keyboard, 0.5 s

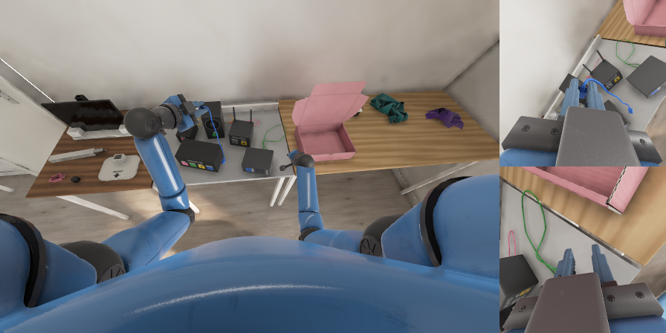R 238 793 506, 0 79 62, 62 49 -62, 30. L -170 406 463, 39 48 79, 46 64 -62, 16. Base. Camera 860, 0 87 49, 100 0 0

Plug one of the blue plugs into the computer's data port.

L> a30 r19 s9 k5 q13 l25 x16
